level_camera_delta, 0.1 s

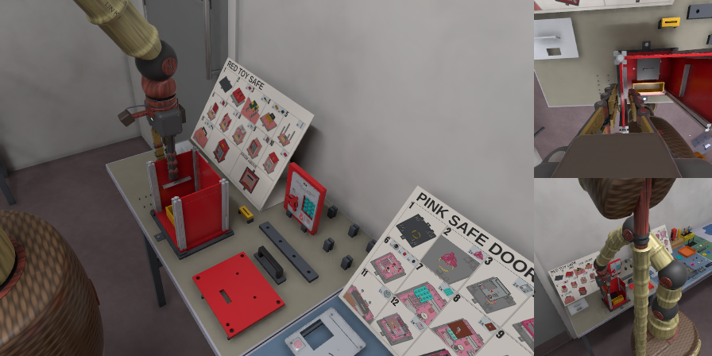R -204 573 713, -1 100 0, 58 1 -82, 22. Base. Camera 1514, 4 63 77, 100 -7 0

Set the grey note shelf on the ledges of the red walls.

R500468500500500500500 B500500500
